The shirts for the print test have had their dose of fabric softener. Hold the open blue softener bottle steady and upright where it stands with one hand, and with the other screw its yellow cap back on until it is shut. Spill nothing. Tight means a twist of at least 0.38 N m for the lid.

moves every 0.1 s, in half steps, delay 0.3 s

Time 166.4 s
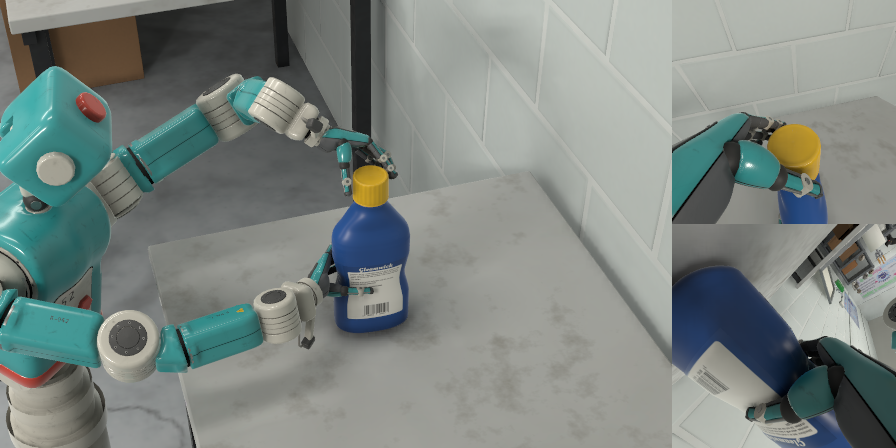C539 R503772557596512524476498597051t510496582i513557583m502557583r491559581l480581556e424766516 L506730557545571446420504440061t510504582i514434583m503433582r492434580l481434569e453731607

L493498495500428500500
L495500494500430500500
L495500494500446500500
L496500496500466500500
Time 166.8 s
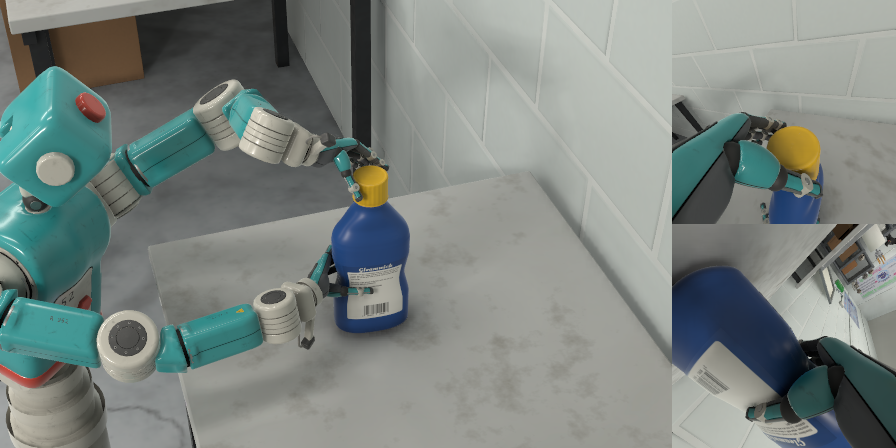C539 R503772557596512524476498597051t510496582i513557583m502557583r491559581l480581556e424766516 L506730557566571476462504407061t510504582i514434583m503433582r492434580l481433569e454726591

L496500500500484500500
hold
Rt503544491m501482496r501493500
hold
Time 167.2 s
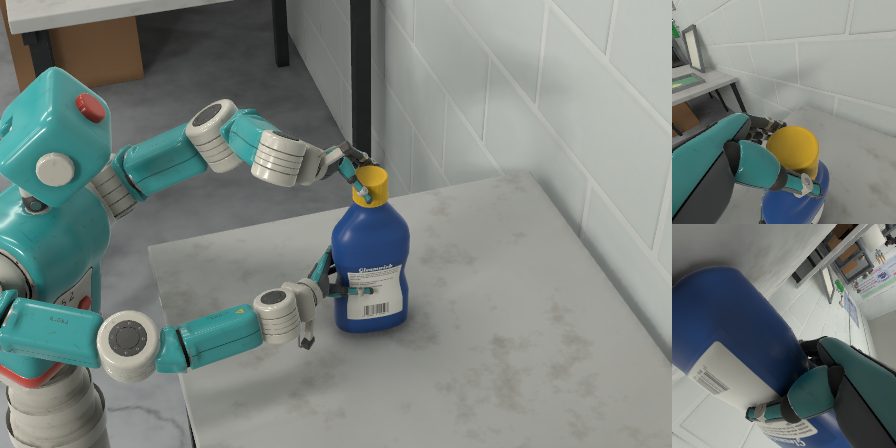C539 R503772557596512524476498597051t510496582i513557583m502557583r491559581l480581556e424766516 L506730557570571496490504401061t510504582i514434583m503433582r492434580l481433569e453726580

Lt500496500i500504500m500506500r500505500l500504502
L498500500500502500500
L498500500500504500500i500503499m500505500r500505500l501504502
L498500500t500497499i500503499m500505500r500505500l501504502
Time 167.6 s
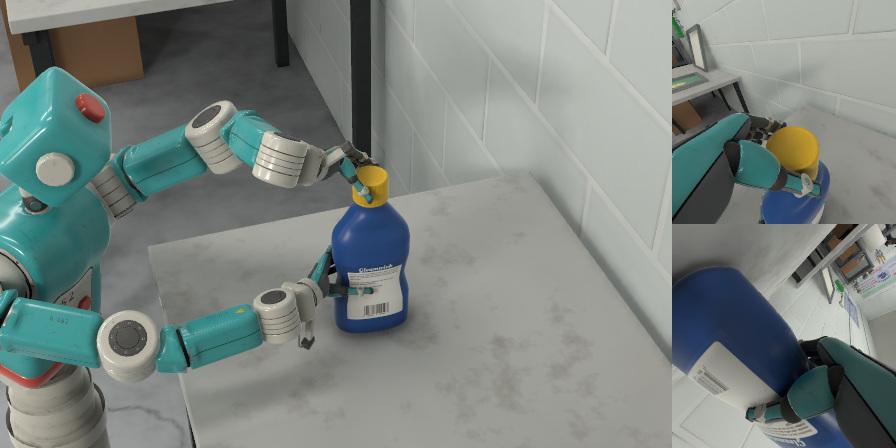C539 R503772557596512524476497597051t510496582i513557583m502557583r491559581l480581556e424766516 L506730557570571496490504401058t510503583i514435583m503435582r492435580l481434569e453726580

L496500500500504500500t500496500i500504500m500505500r500505500l500504501
Lt500498500i500506500m500505500r500505500l500504501e498496498
L496500500500506500500t500501500i500506500m500505500r500505500l500506500
L496500502500518500500i500505500m499500500r500505500l500506500
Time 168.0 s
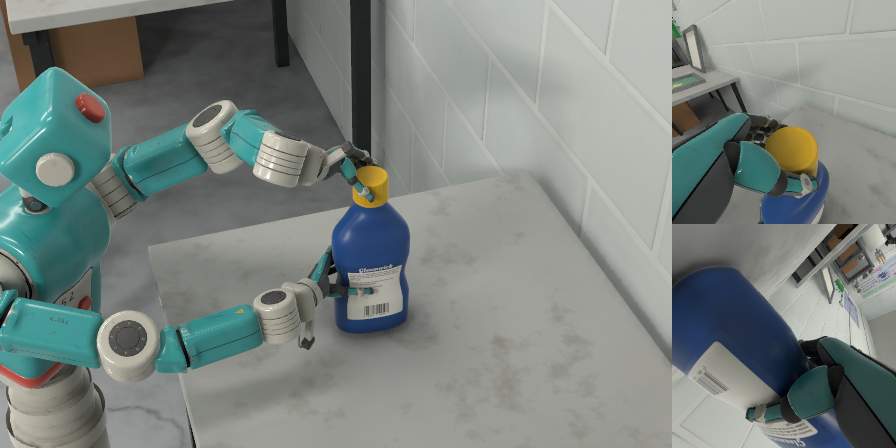C539 R503772557596512524476497597051t510496582i513557583m502557583r491559581l480581556e424766516 L507730557570571494488504401048t510499582i514440583m503442582r492442580l482440572e453726581

L496498502500532500500t499495500i500502500m500501500
L496500502500550500500t499485500i500505500m500502500
R492500499 L498500502500566500500t500476498i500509499m500505499r500502500
L498500504500574500500t500475497i500512499m500506499r500503500
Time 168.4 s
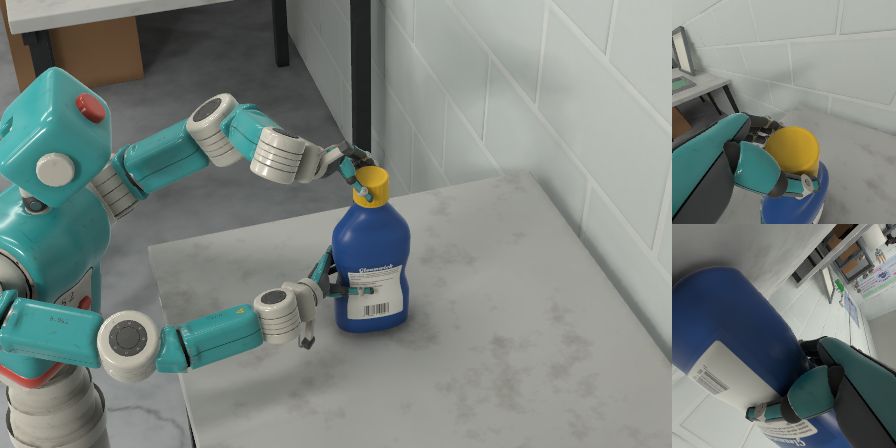C539 R503772557596512524476497597051t510496582i513557583m502557583r491559581l480581556e424766516 L507730557569571485475504403047t511500582i514444583m502443583r492447580l482447572e453725586

L500500504500574498500i500513499m500508499l500501500
L500500502500574500500e494524563
L502500502500574500500r501504499
L502500502500574500500m500507499
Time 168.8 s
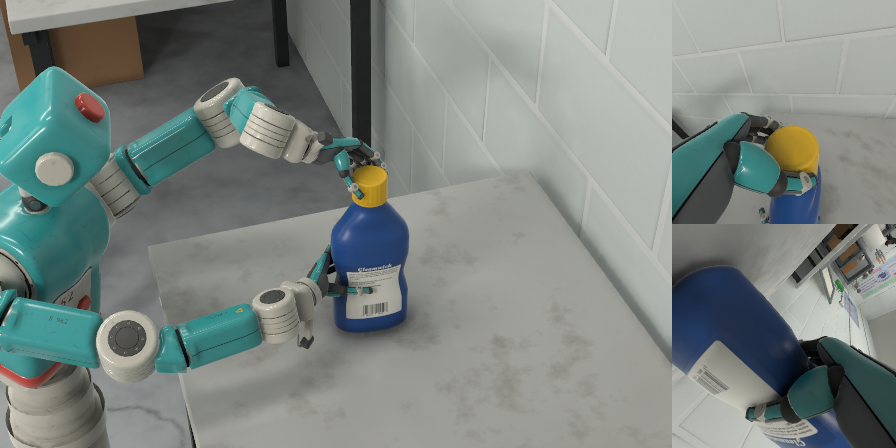C539 R503772557596512524476497597051t510497582i513557583m502557583r491559581l480581556e424766516 L507730557553571453431504428044t511497582i514444583m502444582r491447580l482448572e454730603

L502500500500574500500
L502500500500574500500
L502500500500574500500
L500500498500574500500
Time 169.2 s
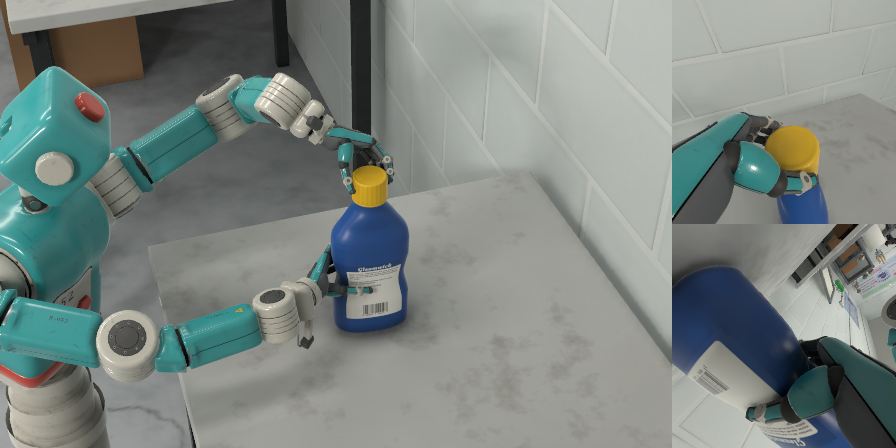C539 R503772557596512524476497597051t510496582i513557583m502557583r491559581l480581556e424766516 L507731557521571433404503473044t511497582i514444583m502444583r492447580l482448572e453735612

L500498498500572500500
L500498500500560498500
L498500500500544498500
L494500501500524500500
